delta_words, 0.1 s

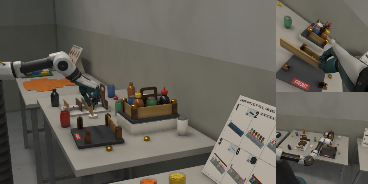R -218 418 1608, 3 100 6, 95 -5 31, 0, tips 15 40 124, 23 55 126, 7 54 126, -10 40 63, -19 36 59. Base. Camera 1431, -1 23 97, 100 2 0

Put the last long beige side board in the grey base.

R left 15 down 4 near 59 tipaway 1t503522491i498490496m499489495r500500500l501500500 B500500500
